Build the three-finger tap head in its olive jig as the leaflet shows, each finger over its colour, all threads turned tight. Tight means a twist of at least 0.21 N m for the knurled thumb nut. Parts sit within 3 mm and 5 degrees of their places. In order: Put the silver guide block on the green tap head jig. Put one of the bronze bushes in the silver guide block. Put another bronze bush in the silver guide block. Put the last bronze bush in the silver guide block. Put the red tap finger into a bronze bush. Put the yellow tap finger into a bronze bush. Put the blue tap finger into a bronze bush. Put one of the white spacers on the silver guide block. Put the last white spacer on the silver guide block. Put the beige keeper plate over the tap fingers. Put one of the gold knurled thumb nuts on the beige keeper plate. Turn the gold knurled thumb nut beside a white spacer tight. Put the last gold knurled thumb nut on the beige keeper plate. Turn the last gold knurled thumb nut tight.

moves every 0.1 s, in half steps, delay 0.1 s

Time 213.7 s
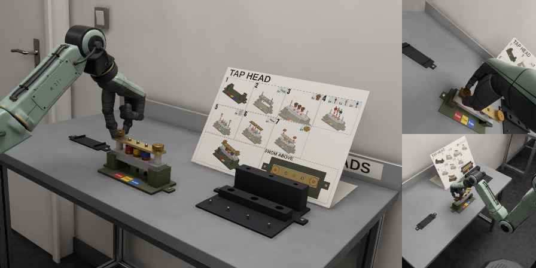C517 R451584523500600501562500578012t517533649i522574650m509554584r486550574e390574441

R498500501t501496500i500504500
Rt497498500i503503500
Rt490501500i509500500
Rt485506500i514495500
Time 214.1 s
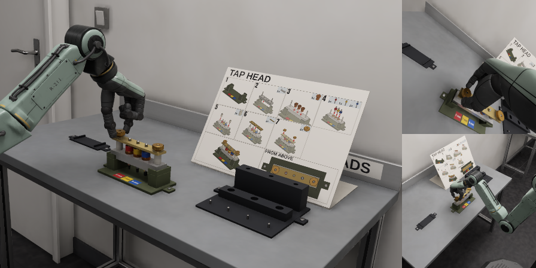C517 R451584523500600501562500578017t516530649i523578651m509554584r486550574e390574441

Rt486509499i514491499
Rt492509499i507491499
Rt501509500i500492499
Rt507509500i495491499
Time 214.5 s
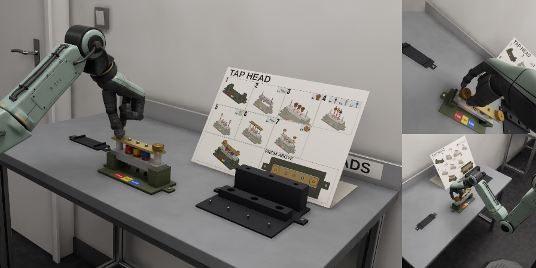C517 R451584523500600501562500578003t501539648i538569650m509554584r486550574e390574441

Rt508509499i494491498
Rt508505500i495494498
Rt509504500i495495498
Rt510504499i495495497
